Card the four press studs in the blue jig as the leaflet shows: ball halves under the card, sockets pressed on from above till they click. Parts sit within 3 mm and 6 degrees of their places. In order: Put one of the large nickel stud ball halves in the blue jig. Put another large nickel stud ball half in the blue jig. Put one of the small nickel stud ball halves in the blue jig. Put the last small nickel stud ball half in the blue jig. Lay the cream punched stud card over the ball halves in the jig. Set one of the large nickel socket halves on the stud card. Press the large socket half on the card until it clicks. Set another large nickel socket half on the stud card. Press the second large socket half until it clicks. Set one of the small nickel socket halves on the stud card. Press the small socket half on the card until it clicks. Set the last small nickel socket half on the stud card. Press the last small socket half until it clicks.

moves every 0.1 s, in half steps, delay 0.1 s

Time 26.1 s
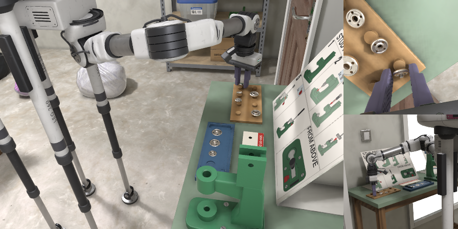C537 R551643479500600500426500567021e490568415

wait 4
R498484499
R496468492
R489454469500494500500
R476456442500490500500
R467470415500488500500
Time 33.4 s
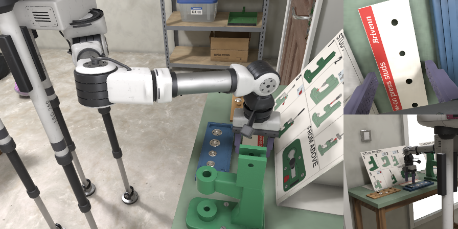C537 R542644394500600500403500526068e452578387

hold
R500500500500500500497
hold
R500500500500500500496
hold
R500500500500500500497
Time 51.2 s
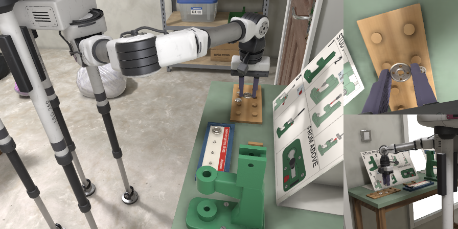C537 R548635448501600500403501524029e472569399

R431500403
R431502403
R429502401
R431502403
R435506411
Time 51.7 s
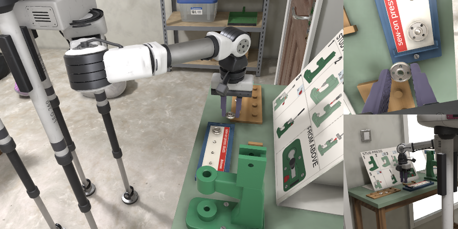C537 R530635423501600500403501524029e447569387

R445514421
R463522447
R482526471
R493518490
hold
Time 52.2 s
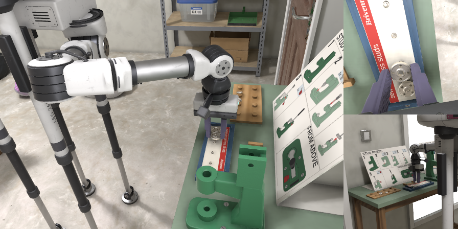C537 R518639406501600500403500524029e431572384

hold
hold
hold
R500506500
R500512500
R500514500
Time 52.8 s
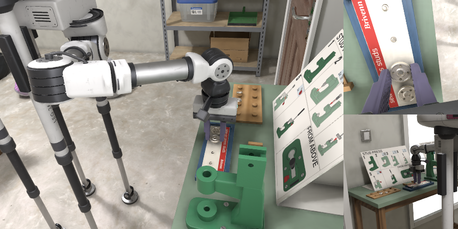C537 R518640406500600500403500524029e430572384

R500510500
hold
hold
R500502500500500500507
hold
hold
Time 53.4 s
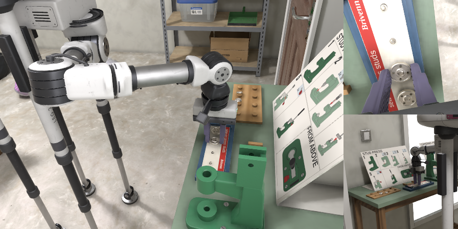C537 R517642406500600500403500524029e431573384

hold
hold
hold
R500488500
R500480500500500500464
R500482500
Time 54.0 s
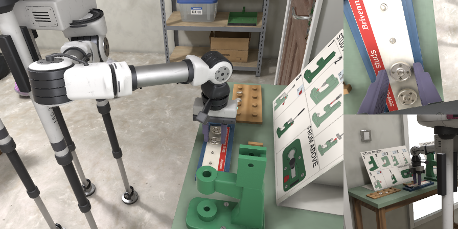C537 R517641406500600500403500524036e431573384

hold
hold
hold
hold
hold
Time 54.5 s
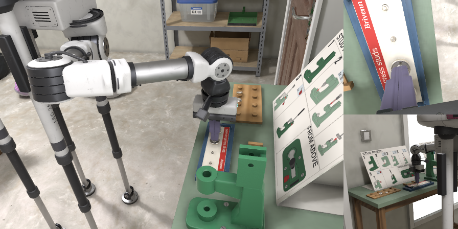C537 R517639406500600500403500524000e430572384

hold
R500502500
R500506500
R500510500
R500510500
R500508500
